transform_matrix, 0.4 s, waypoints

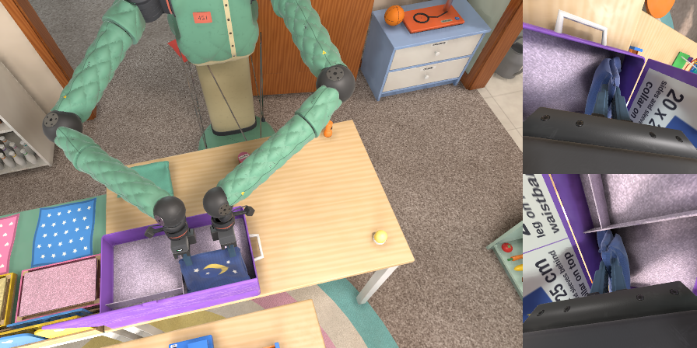R 964 -236 937, 39 1 -92, -92 -4 -39, 7. L 965 -97 938, 39 1 -92, 92 4 39, 8. Base. Camera 1376 -22 2048, -52 6 -85, 19 98 -5
right matrix: 0.037 -0.920 0.389 0.964 -0.999 -0.036 0.012 -0.236 0.003 -0.389 -0.921 0.937; gripper: 0.007
left matrix: -0.042 0.921 0.386 0.965 0.999 0.041 0.011 -0.097 -0.006 0.387 -0.922 0.938; gripper: 0.008
base: 0.000 0.000 0.000

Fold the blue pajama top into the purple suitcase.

right matrix: 0.036 -0.922 0.385 0.945 -0.999 -0.034 0.012 -0.235 0.002 -0.385 -0.923 0.925; gripper: 0.006
left matrix: -0.038 0.921 0.388 0.946 0.999 0.036 0.012 -0.096 -0.003 0.388 -0.921 0.925; gripper: 0.004
